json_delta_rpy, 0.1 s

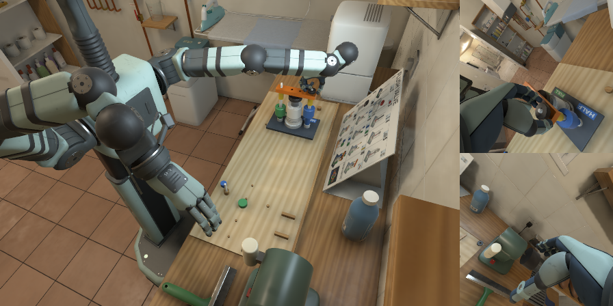R 538 -189 418, 0 0 -100, 100 0 0, 81, tips 13 -10 103, 18 89 104, 3 90 105, -11 90 102. L 476 505 209, 1 0 -100, 100 -1 1, 34, tips 13 -16 105, 20 -63 105, 6 -62 105, -8 -34 56. Base. Camera 786 -354 883, -44 50 -75, 81 57 -9

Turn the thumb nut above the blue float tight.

{"right": {"position": {"x": 0.0, "y": 0.3, "z": 0.1}}, "left": {"position": {"x": 0.0, "y": 0.3, "z": -0.1}}}
